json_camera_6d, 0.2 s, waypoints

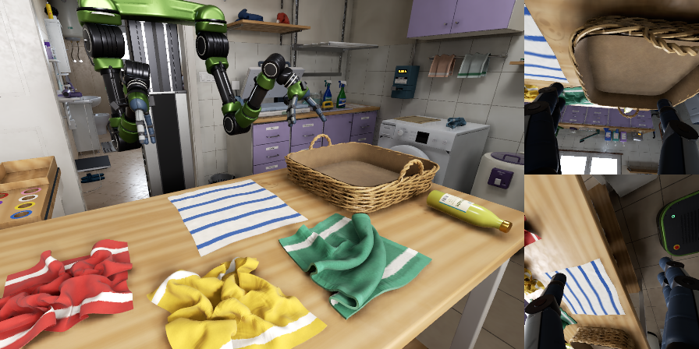R -373 -113 869, 13 98 14, -25 -11 96, 126, tips 0 -75 146, 12 74 147, -12 74 147. L 168 -201 991, 29 94 -17, 86 -18 48, 126, tips 0 75 145, 12 -74 147, -12 -74 147. Base. Camera 1263, 0 -93 -36
{"right": {"position": [-0.373, -0.113, 0.869], "rotation": [-0.959, 0.158, -0.234, -0.252, -0.109, 0.961], "gripper": 0.126, "thumb": [0.000, -0.075, 0.146], "index": [0.012, 0.074, 0.147], "middle": [-0.012, 0.074, 0.147]}, "left": {"position": [0.168, -0.201, 0.991], "rotation": [-0.419, 0.280, 0.864, 0.861, -0.180, 0.476], "gripper": 0.126, "thumb": [0.000, 0.075, 0.145], "index": [0.012, -0.074, 0.147], "middle": [-0.012, -0.074, 0.147]}, "base": [0.000, 0.000, 0.000]}

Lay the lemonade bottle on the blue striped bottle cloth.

{"right": {"position": [-0.373, -0.113, 0.869], "rotation": [-0.959, 0.158, -0.234, -0.252, -0.109, 0.961], "gripper": 0.126, "thumb": [0.000, -0.075, 0.146], "index": [0.012, 0.074, 0.147], "middle": [-0.012, 0.074, 0.147]}, "left": {"position": [0.168, -0.201, 0.991], "rotation": [-0.418, 0.281, 0.864, 0.861, -0.180, 0.476], "gripper": 0.126, "thumb": [0.000, 0.075, 0.145], "index": [0.012, -0.074, 0.147], "middle": [-0.012, -0.074, 0.147]}, "base": [0.053, 0.001, -0.001]}
